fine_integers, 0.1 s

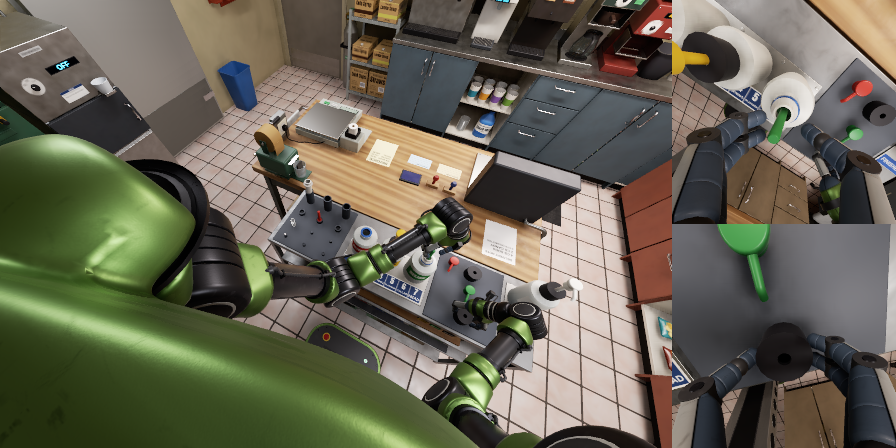R 436 -330 33, 0 -1 -100, -18 -98 1, 52, tips 0 -35 145, 12 33 147, -12 34 147. L 529 -121 214, -7 9 -99, 52 -84 -11, 38, tips 0 27 145, 12 -27 147, -12 -27 147. Base. Camera 93 30 933, 44 24 -86, 48 -88 0
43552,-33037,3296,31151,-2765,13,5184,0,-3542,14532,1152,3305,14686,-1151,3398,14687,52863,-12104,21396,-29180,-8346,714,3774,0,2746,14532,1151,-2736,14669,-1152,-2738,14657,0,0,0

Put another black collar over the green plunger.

43764,-32498,5984,31152,-2769,13,3494,0,-1690,14134,1152,2110,14402,-1151,2129,14403,52867,-11899,24101,-29183,-8344,709,3749,0,2769,14527,1152,-2741,14667,-1152,-2698,14672,3,-1,-2
